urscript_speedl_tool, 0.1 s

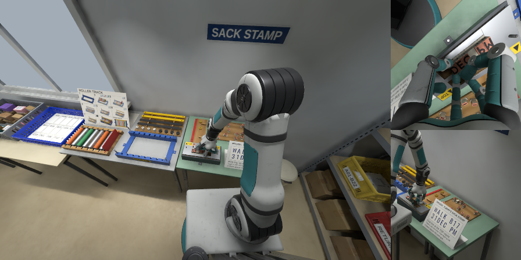R 66 758 430, -15 99 -4, 19 7 98, 16, tips 0 -23 147, 26 -9 109, 8 11 146, -7 11 147, -26 -8 108. Base. Camera 851, 0 78 62, 100 0 0

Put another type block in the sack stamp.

speedl(in_tool([0.000, 0.000, 0.000, 0.00, 0.00, 0.00]), a=5)
rq_move(203)
set_thumb([0.000, -0.030, 0.000])
set_index([0.000, 0.000, 0.000])
set_middle([0.000, 0.010, 0.000])
set_ring([0.000, 0.010, 0.000])
set_little([0.000, 0.000, 0.000])
set_base([0.000, 0.000, 0.00])
